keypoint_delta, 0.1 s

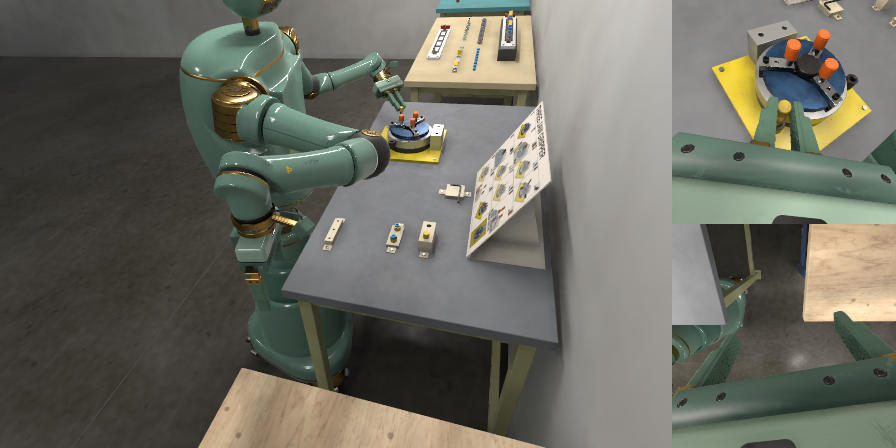R -168 531 514, 0 100 0, -9 0 -100, 110. L 182 689 1539, 42 57 -71, -86 1 -50, 16. Base. Camera 805, -6 63 77, 100 10 0

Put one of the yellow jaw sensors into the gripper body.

R500500500 L500502501513500507487500491 B500500500
